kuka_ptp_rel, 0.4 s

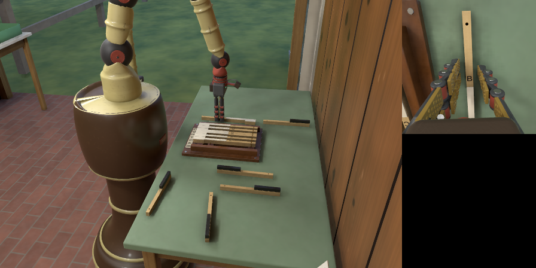R joints -35 14 43 105 0 18 -152, 385 254 849, 0 0 -100, -13 99 0, 30. Torso joints 277. Base. Camera 832 -1145 1640, -31 80 -52, 94 35 -3

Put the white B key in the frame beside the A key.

GRIP(0.7)
